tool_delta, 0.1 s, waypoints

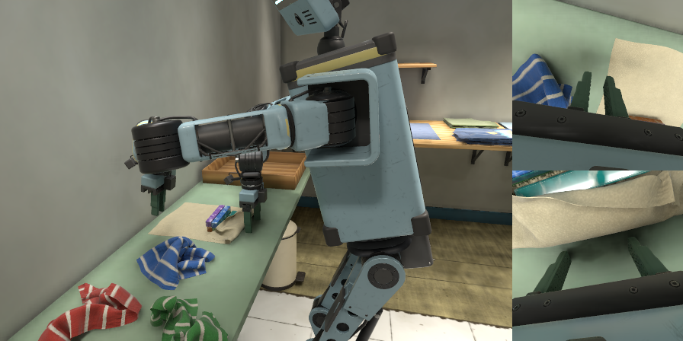R -27 530 1047, 0 100 -1, 29 1 96, 84. L -302 442 975, -17 98 5, 29 0 96, 20. Base. Camera 548, -1 32 95, 100 3 0

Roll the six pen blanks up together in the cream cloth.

R513500498500500500500 L500500500500499500500 B500500500
